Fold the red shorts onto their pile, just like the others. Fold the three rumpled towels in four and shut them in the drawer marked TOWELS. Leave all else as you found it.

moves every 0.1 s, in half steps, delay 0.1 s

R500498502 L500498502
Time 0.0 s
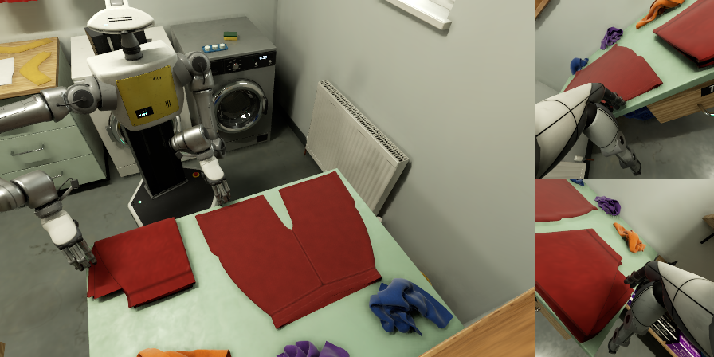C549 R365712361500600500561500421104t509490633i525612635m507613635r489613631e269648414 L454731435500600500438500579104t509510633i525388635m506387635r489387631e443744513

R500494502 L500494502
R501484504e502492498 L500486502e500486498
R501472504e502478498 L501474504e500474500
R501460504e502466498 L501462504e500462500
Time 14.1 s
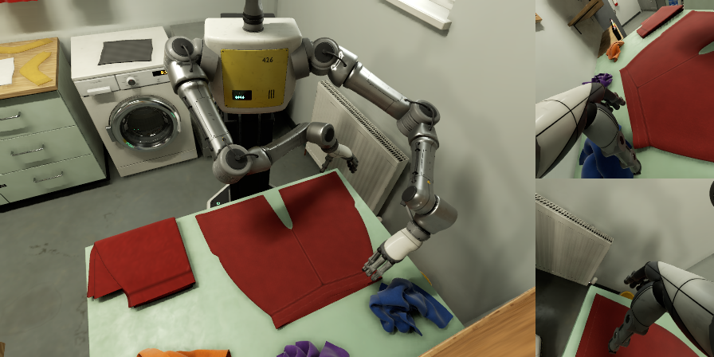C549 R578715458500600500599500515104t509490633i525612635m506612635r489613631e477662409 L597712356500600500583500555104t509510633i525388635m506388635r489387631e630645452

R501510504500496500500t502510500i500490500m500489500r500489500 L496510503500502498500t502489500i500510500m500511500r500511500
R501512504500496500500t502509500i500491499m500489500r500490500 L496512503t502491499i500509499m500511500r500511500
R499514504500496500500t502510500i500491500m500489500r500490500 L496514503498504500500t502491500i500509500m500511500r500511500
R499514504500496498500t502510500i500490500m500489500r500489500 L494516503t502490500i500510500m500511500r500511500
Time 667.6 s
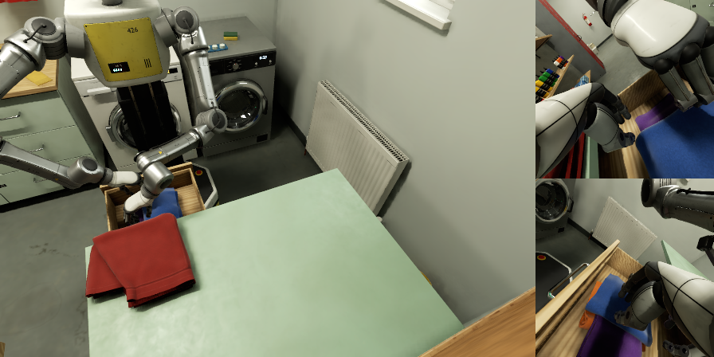C549 R374741440506600502592493539025t515530634i525572635m507572635r489572631e285636417 L387741411500600500592500539026t515470634i525429635m506429636r489428632e448692498

R492434502499500504500 L513436512499500504500e547472489
R490444502501502504500 L513442514
R490452502500504502500 L513448514500498502500
R488460500500514502500 L515454515500490502500
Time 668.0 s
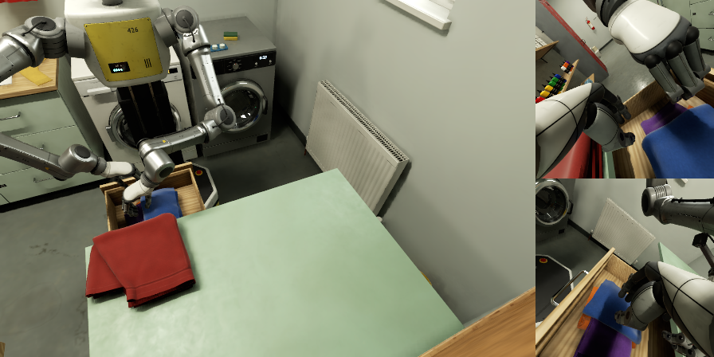C549 R372727440504600501592496538025t515530634i525572635m507572635r489572631e285622415 L389727413498600498592503540026t515470634i525429635m506429636r489428632e457687497

R484466503500524500500 L520458517500484502500
R485468505500528500500 L522462520500482500500
R483470505500528500500 L527462521500482500500
R481472508500528498500 L533462524500482500500
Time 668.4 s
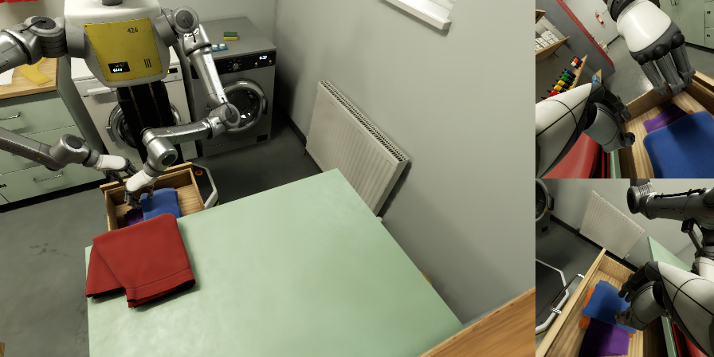C549 R369721440504600501597496525025t515530634i525572635m507572635r489572631e281615416 L393720416497600498588504548026t515470634i525429635m506429636r489428632e462688500

R479474508500528498500 L538466527500484500500
R477476509500530500500e474484513 L540468529502484500500
R475478509500530500500e476484513 L543470530502482500500
R474480511500528498500 L547474532502482500500
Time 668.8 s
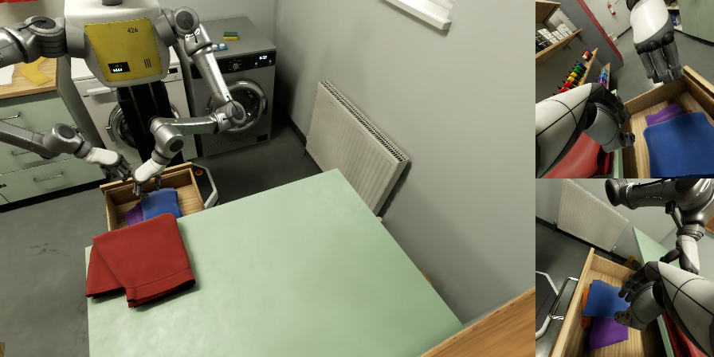C549 R364715441505600500600495501025t515530634i525572635m507572635r489572631e274611419 L401712422497600498580504560026t515470634i525428635m506429636r489428632e467689506

R472482512500528498500 L551474533500482500500
R470486514500528500500 L554478536500482500500
R470488512500528500500 L558482537500482500500
R470490512500526498500 L558488537502484500500
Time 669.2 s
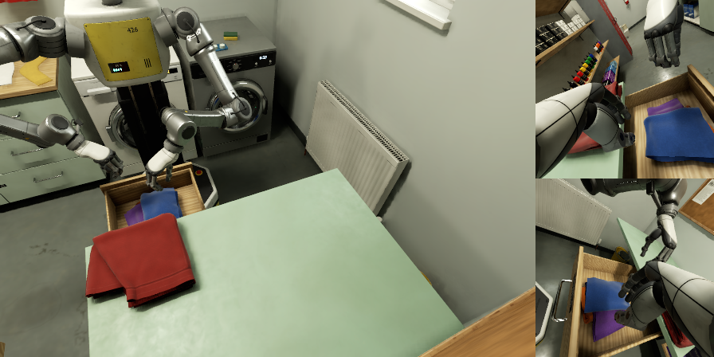C549 R358712443506600499598494481025t515530634i525572635m507572635r489572631e266610424 L412707428497600497571504570026t515470634i525428635m506429636r489428632e473690514

R472492512498524498500 L554492536502486500500
R476496511498520500500 L545494530500488500500
R482498510500516500500 L535496522500490500500
L519498513
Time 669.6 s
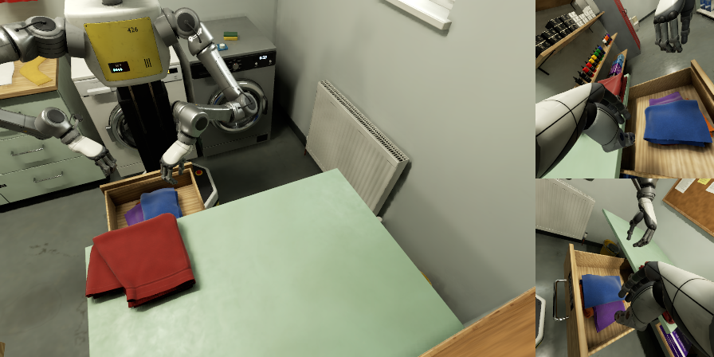C549 R352711445507600497593493465025t515530634i525572635m507572635r489572631e259612428 L422705435497600497564504577026t515470634i525429635m506429636r489428632e479690524

hold
R500498502
hold
R499500504t500499500i500501500m500501500r500501500
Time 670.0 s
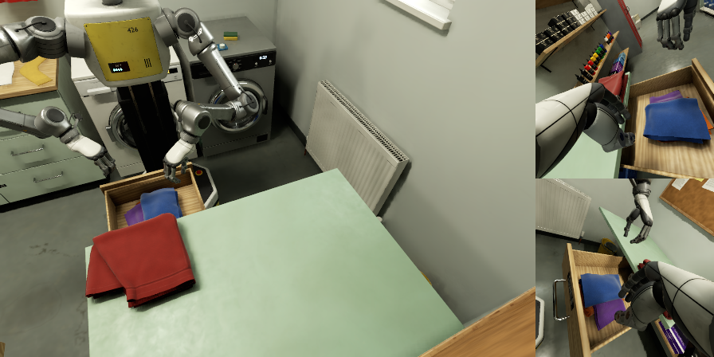C549 R351711445507600497593493463025t515530634i525572635m507572635r489572631e258612429 L424706435498600497563504578026t515470634i525429635m506429636r489428632e480690526

R494506511498504498500e500508498
R487512519497510496500
R481520526495516493500t500499500
R476528533494520491500e470566526
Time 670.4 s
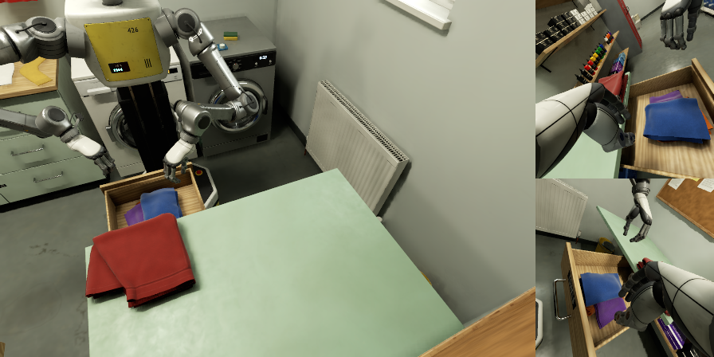C549 R350712447508600496591491459027t515529634i525573635m507573635r489573631e257615430 L424706435498600497563504578026t515470634i525429635m506429636r489428632e480690526

R475536540494524489500e466582533
R476538541491526487500e474588534
R479540541491526487500e487588529
R483542538491526487500e499588525
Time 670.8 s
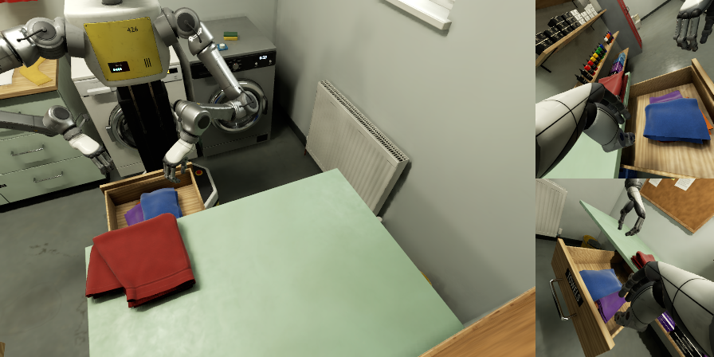C549 R345720455515598489581481445028t515529634i525573635m507573635r489573631e251630436 L423706436498600497563504578026t515470634i525429635m506429636r489428632e480690526

R487544539489526488500e505594526
R492546540487524488500e512600530
R503548544485520487500e519608535
R514550548485520487500e528614541
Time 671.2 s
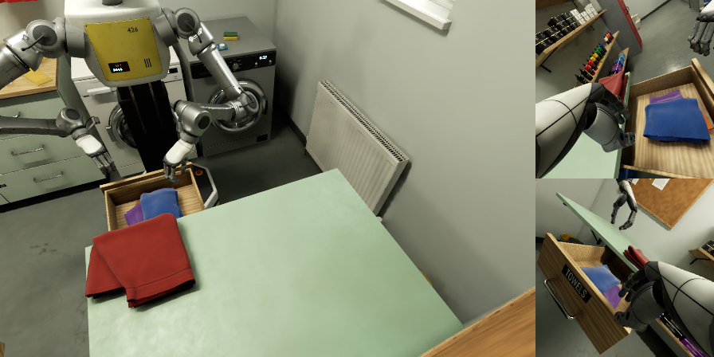C549 R342729462521595478568469433028t515529634i525573635m507573635r489573631e251649442 L424706435498600497563503578026t515470634i525429635m506429636r489428632e480690526

R525550552486520489500e539620552
R531552553484520489500e544618559
R538552550484520489500e550614566
R541550545484520489500e552602567
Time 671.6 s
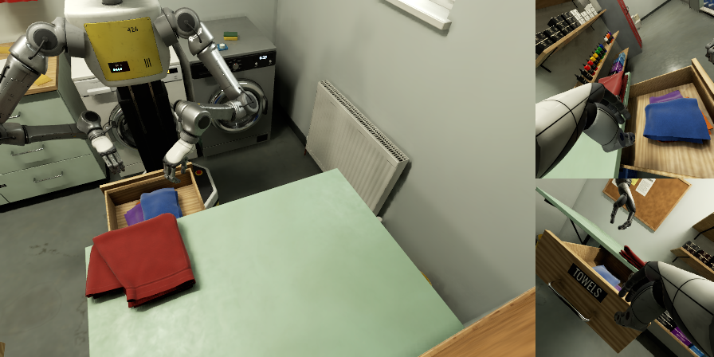C549 R348740472526590464554456429028t515529634i525573635m507573635r489573631e258673452 L424706436498600497563503578026t515470634i525429635m506429636r489428632e480690526

R542548539484518489500e553588565
R545546532484516489500e552576565
R547544530484516491500e542568577
R546542528484514493500e540560580
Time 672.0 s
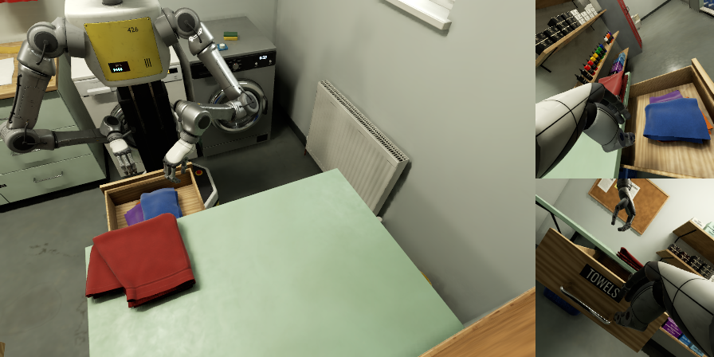C549 R356749478528583452542445428028t515529634i525573635m507573635r489573631e269693467 L424706436498600497563504578026t515470634i525428635m506429636r489428632e480690526

R546540528486512492500e543552575
R545534524486510492500e539544574
R539526521489508494500e535534563
R527520515493506495500
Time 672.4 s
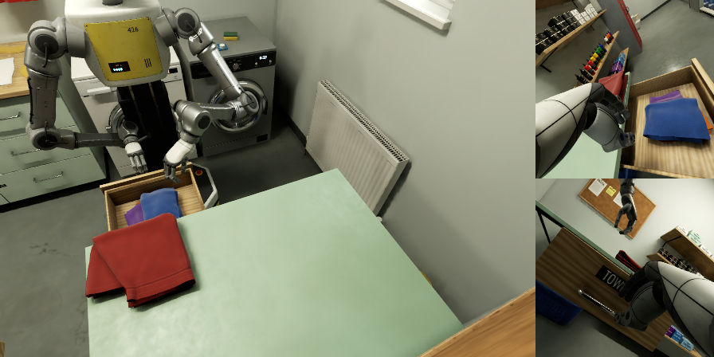C549 R367757483527575440531434432028t515529634i525573635m507573635r489573631e278704483 L424706436498600497563504578026t515470634i525429635m506429636r489428632e480690526

R514510508495504497500
hold
hold
hold
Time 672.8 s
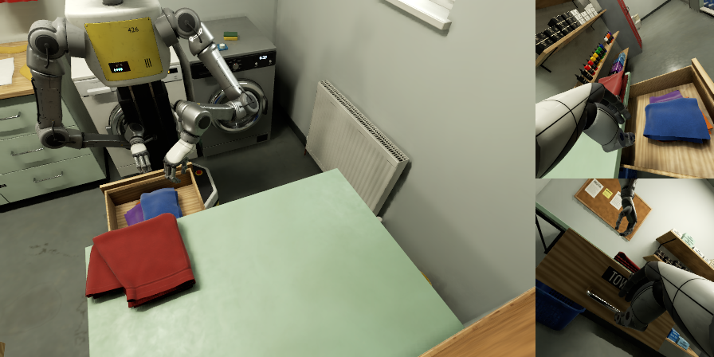C549 R369759484527573437528431433028t515529634i525573635m507573635r489573631e282707489 L424706436498600497563504578026t515470634i525429635m506429636r489428632e480690526

hold
R498500502
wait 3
R502504498
R503508493
R504510491
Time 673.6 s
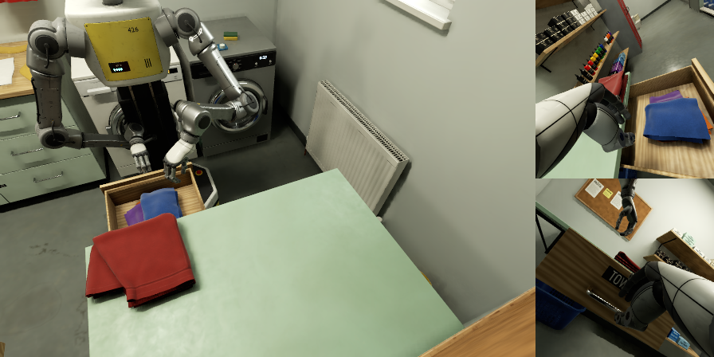C549 R369760484527573437529431433028t515529634i525573635m507573635r489573631e282707489 L424706436498600497563504578026t515470634i525429635m506429636r489428632e480690526

R506514489498500500500
R508516486498500498500
R507518484498500498500
R507518484498500498500
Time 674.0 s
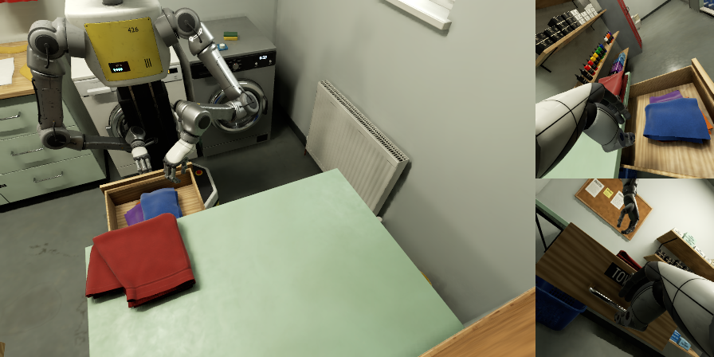C549 R370762482527572436529431434028t515529634i525573635m507573635r489573631e284708488 L424706436498600497563504578026t515470634i525429635m506429636r489428632e480690526

R508516486
R506512489
R503508493498500500500
R502504498
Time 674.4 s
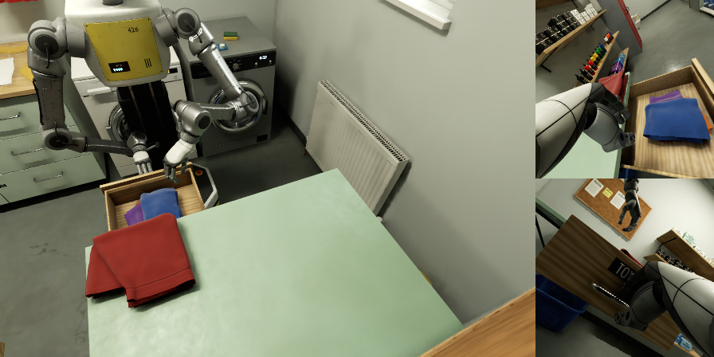C549 R372766478528571435528430435028t515529634i525573635m507573635r489573631e286708488 L424706436498600497563504578026t515470634i525429635m506429636r489428632e480690526

hold
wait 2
Rt501504500i500497500m500497500r500497500
Rt501505500i500496500m500496500r500496500
Ri500496500m500496500r500496500
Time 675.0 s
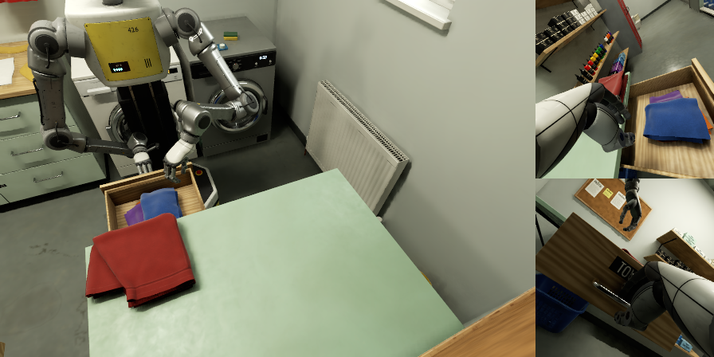C549 R372767478527571435528429435025t515530634i525571635m507571635r489572631e287709488 L424706436498600497563504578026t515470634i525429635m506429636r489428632e480690526

Rt501504500i500496500m500496500r500496500
Rt501504500i500496500m500496500r500496500
Ri500496500m500496500r500496500
Rt501504500i500495500m500496500r500496500
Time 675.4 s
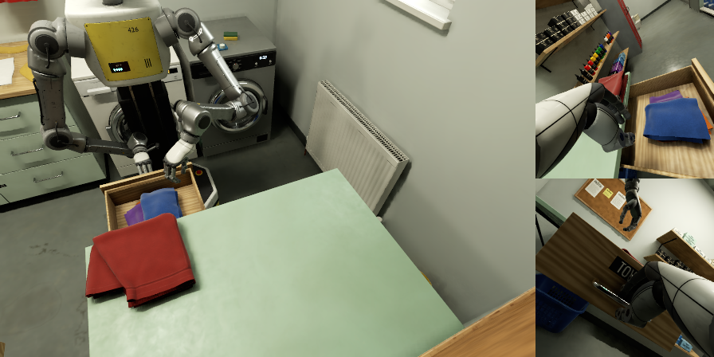C549 R372767478527571435528429435014t516536634i525566635m507566635r489566631e287709488 L424706436498600497563504578026t515470634i525428635m506429636r489428632e480690526

Rt501504500i500495500m500496500r500496500
Ri500495500m500496500r500495500
Rt501504500i500495500m500495500r500501500
Rt501504500i500495500m500495500
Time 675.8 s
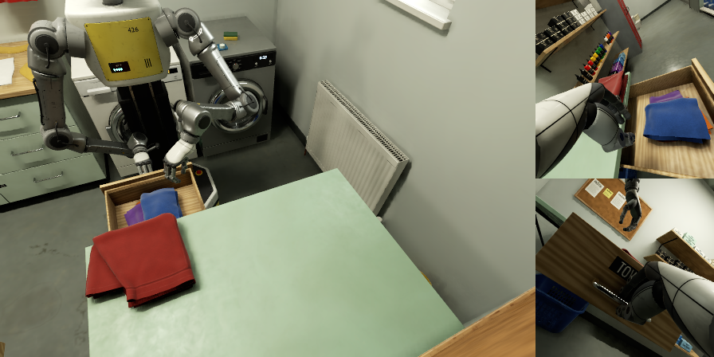C549 R373767477527571435528429435005t517540634i525561636m507562635r489563632e287709488 L424706436498600497563504578026t515470634i525428635m506429636r489428632e480690526

Ri499500500m499500500
Rt500500499i499497499m499499499r500499500
Rt501507497i498493497m499497498
Rt501515494i498488495m500493497r500498499
Rt502520493i498486495m500492497r500497499
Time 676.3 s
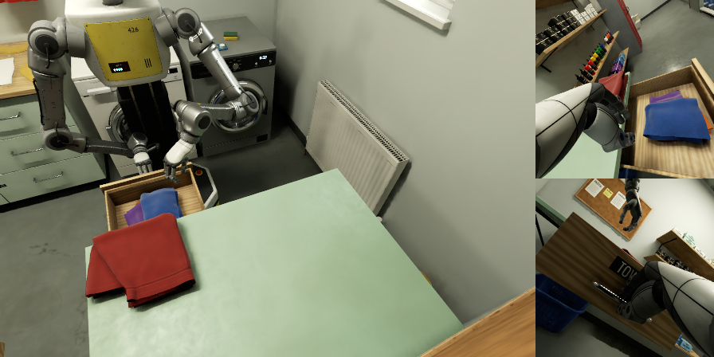C549 R373767477527571435528429435001t517543633i525559636m506560635r489564632e287709488 L424706436498600497563504578026t515470634i525429635m506429636r489428632e480690526

Rt501518493r500497499
Rt501517493
Rt501517493m500495497
Rt501517493
Rt501517493
R500496500t501517493
R505496493t501517493
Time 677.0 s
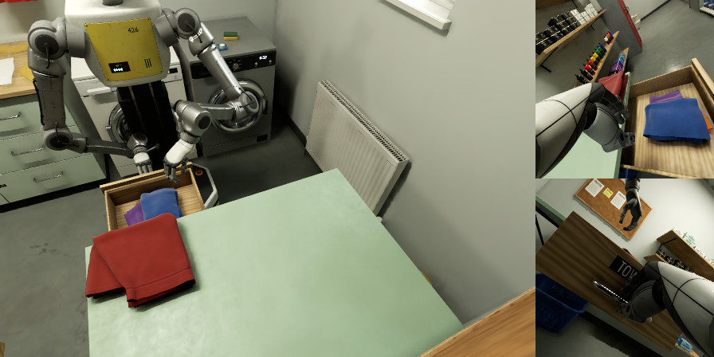C549 R373767477527571435528429435000t518544633i526558636m507558635r489563631e287709488 L424706436498600497563504578026t515470634i525429635m506429636r489428632e480690526

R509496482t501517493
R513496471t501518493i497491496m499498499
R517494462t501518493m500499500r500499500e511494471
R520494455t502519492i498494497e514494467
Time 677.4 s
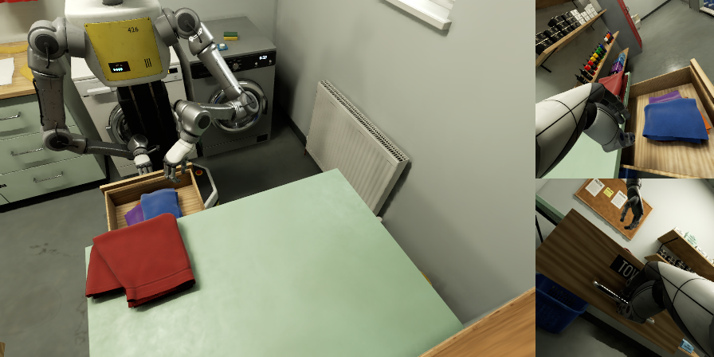C549 R374768474527571435528429435000t517543634i524553634m506554633r489561630e287708486 L424706436498600497563504578026t515470634i525429635m506429636r489428632e480690526

R519494453t502519492m500499500
R520494455t502519493r500499500
R520492455t502519493
R520492455t502519493
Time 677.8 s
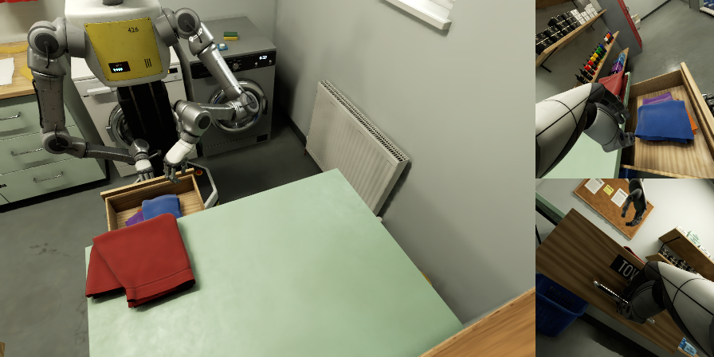C549 R378768465527571435528429435000t517543633i524553634m506554633r489560630e290708481 L424706436498600497563504578026t515470634i525429635m506429636r489428632e480690526

R519494453t502520492r500499500
R521494453t502520492
R521494453t502520492e514492469
R520492455t502520493i499493497r500499500e514492469
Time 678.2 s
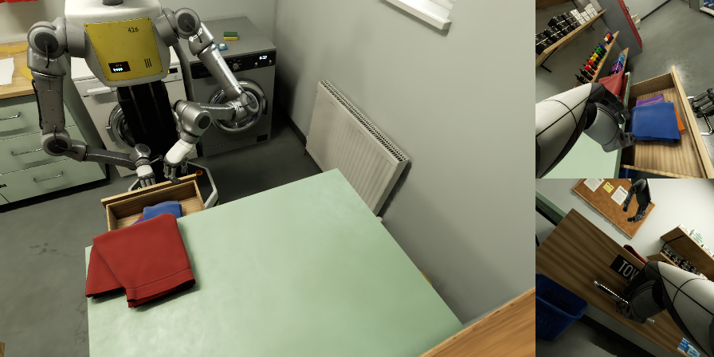C549 R382768456527571435528429435000t517543634i524553634m506554633r489559630e292707477 L424706436498600497563504578026t515470634i525429635m506429636r489428632e480690526

R519492453t504519493e513492471
R520492455t504518492i499494497e513492475 L500498502
R519492453r500499500
R519494453
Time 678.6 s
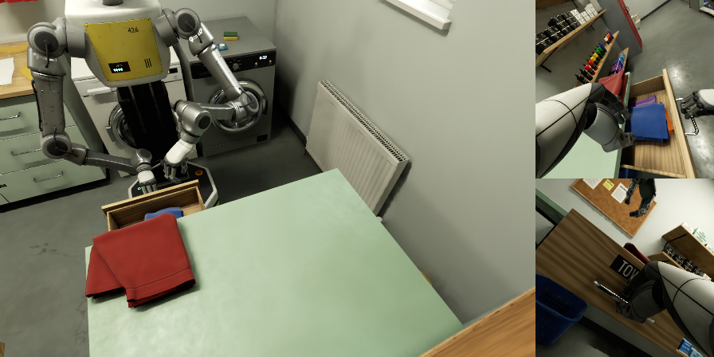C549 R386768448527571435528429435000t517543634i525553634m506554633r489558630e295706472 L424706436498600497563504578026t515470634i525429635m506429636r489428632e480690526

R519492453
R519492453r500499500
R519492453t502519493i498493497
R519492453t502520493
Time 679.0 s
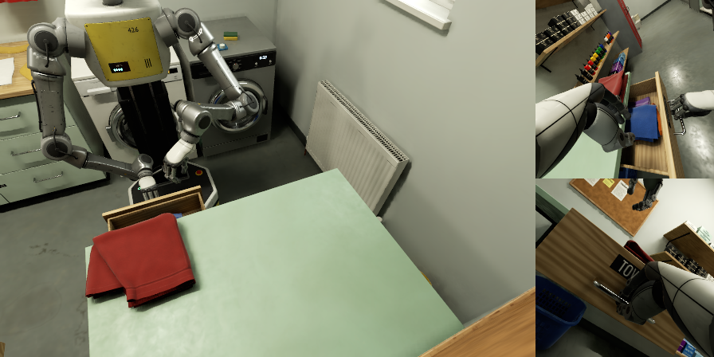C549 R389768439527571435528429435000t517543633i525553633m506554633r489557630e298704468 L424706436498600497563504578026t515470634i525429635m506429636r489428632e480690526

R520492455t502519493r500499500e519488474
R519492453t502520493
R519492453t504518492i498494497
R519492453r500499500
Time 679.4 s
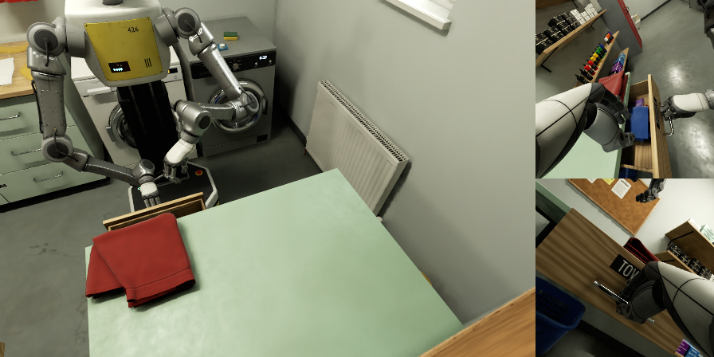C549 R393768430527571435528429435000t517543634i524553634m506554633r489556631e301703464 L424706436498600497563504578026t515470634i525428635m506429636r489428632e480690526

R519492453i499494497
R521492453
R519492453t504518493i499495498r500499500
R519492453
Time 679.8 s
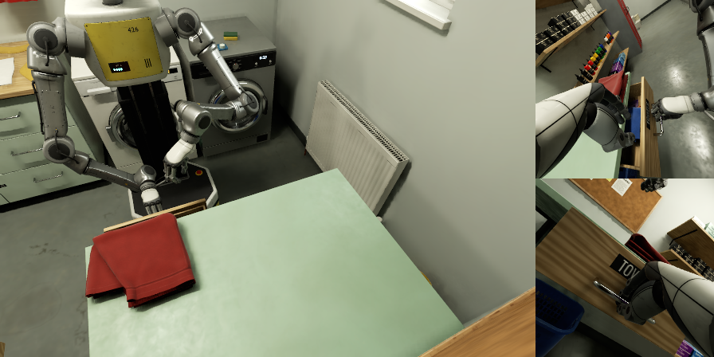C549 R397768422527571435528429435000t517543633i525553633m506554633r489555631e305702461 L424706436498600497563504578026t515470634i525429635m506429636r489428632e480690526

R520492455t503517493e522488475
R518490458r500499500
R515490464
R513492471t503517493
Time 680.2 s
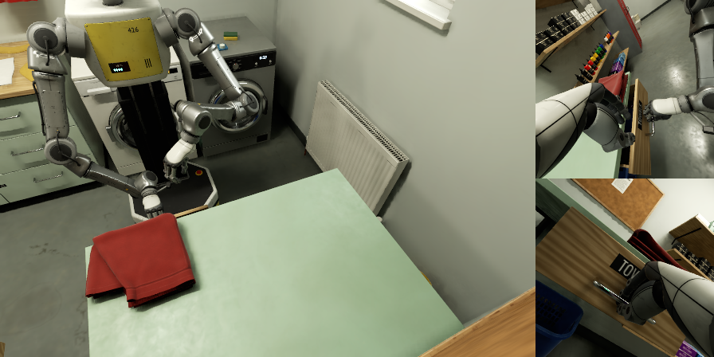C549 R401768413528571435528429435000t517543633i524553634m506554633r489554631e309700458 L424706436498600497563504578026t515470634i525428635m506429636r489428632e480690526

R508490480i499496498r500499500
Rt503516493
Ri500496498
R501492496r500499499
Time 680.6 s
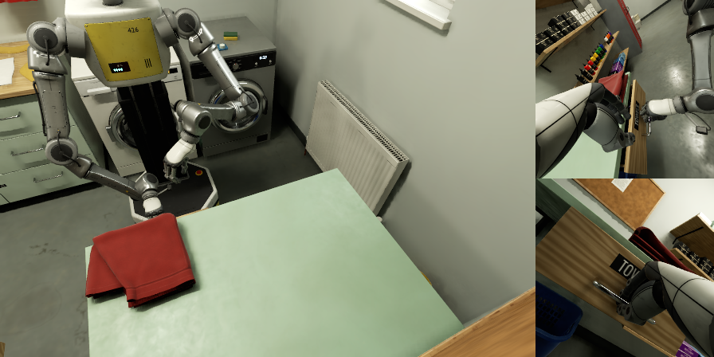C549 R402768411527571435528429435000t517543633i524553634m506554633r489553631e311700457 L424706436498600497563504578026t515470634i525429635m506429636r489428632e480690526

hold
Rt503516493i499497498
R501490494
R502490491r500501501
R506492487
R507492484
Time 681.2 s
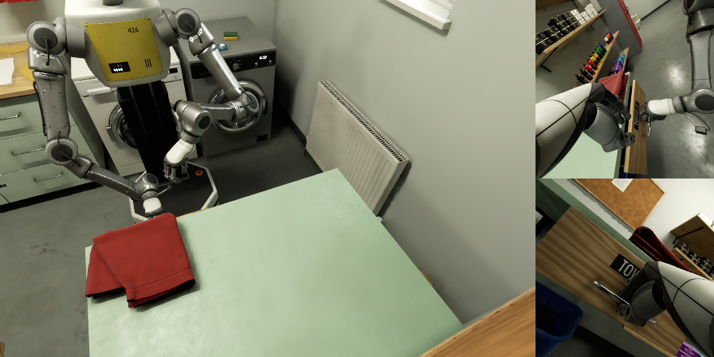C549 R402768410527571435528429435000t517542632i525553633m506554633r489553630e311699457 L424706436498600497563504578026t515470634i525429635m506429636r489428632e480690526

R507490482t503515494r500499500
R507490482i499497499
R508490480
R508492480r500499500
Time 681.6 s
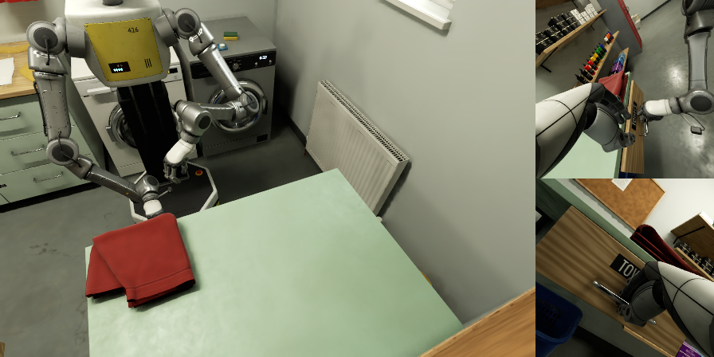C549 R403768407528571435528429435000t517542632i525553633m506554633r489553630e312699456 L424706436498600497563504578026t515470634i525429635m506429636r489428632e480690526

R508492480
R508490480
R507490482r500499500
R505490485
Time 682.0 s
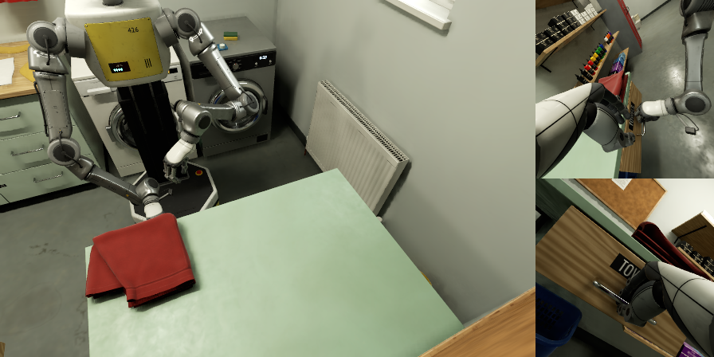C549 R405768404527571435528429435000t517543632i525553633m506554633r489552630e314699455 L424706436498600497563504578026t515470634i525429635m506429636r489428632e480690526

R504490491
Rr500499500
hold
hold
R498490502
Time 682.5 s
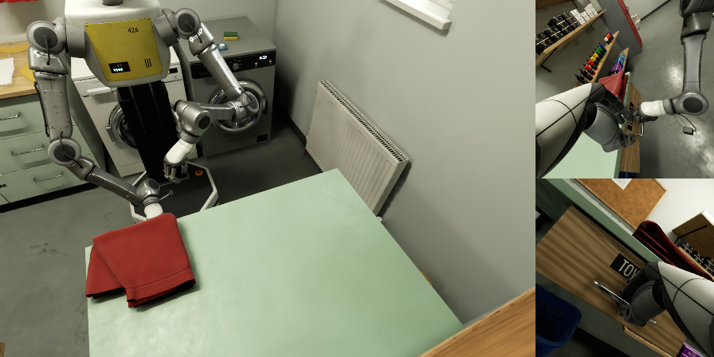C549 R405768403527571435528429435000t517542632i525553633m506554633r489550631e315698455 L424706436498600497563504578026t515470634i525428635m506429636r489428632e480690526

R495488507r500501500
R495488507
Ri500498499
Rr500499500
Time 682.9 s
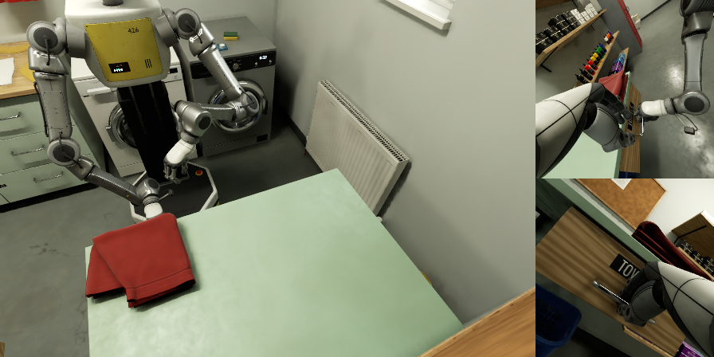C549 R405768403527570435528429435000t517542632i525553633m506554633r489551630e314699455 L424706435497600498563504578026t515470634i525429635m506429636r489428632e480690526

hold
R499490504
R497490507t502507496i501504501m500504501r499506501
R498490509t499493500i502515503m500513502r499512501
R496490509t497483501i501521503m500516502r500525502
R496494509t497484502i500520502m500516502r500519501
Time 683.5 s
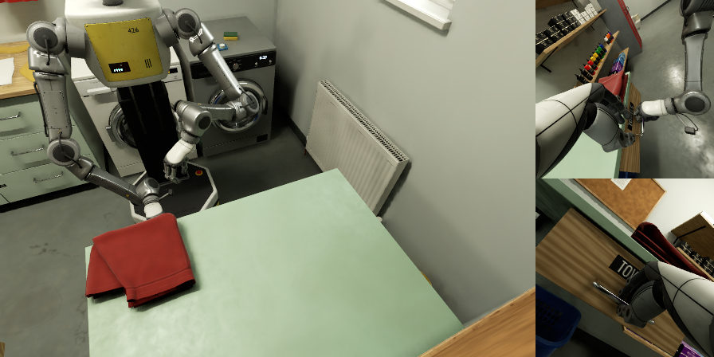C549 R405767404528570434528429436002t517539632i526557634m506558634r488555631e314699455 L424706435498600497563504578026t515470634i525429635m506429636r489428632e480690526

R495500507i499511500r500512500
R497502505t499497501i499503500m500508501r500503499
R497500505t500501500m501506501
R495498507m501506501
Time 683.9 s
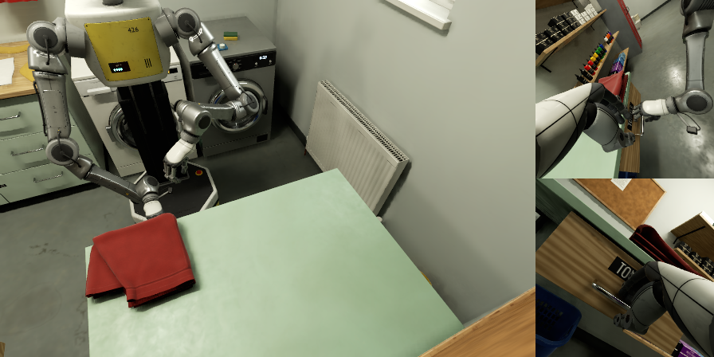C549 R404766405527570435528429435034t514524634i526576636m506571635r488574632e313699455 L424706436498600497563504578026t515470634i525429635m506429636r489428632e480690526

R495498507t500502500i500499500e501496494
R497498507m500502500e501496494
Rm500498499
Rt500501500m499497499
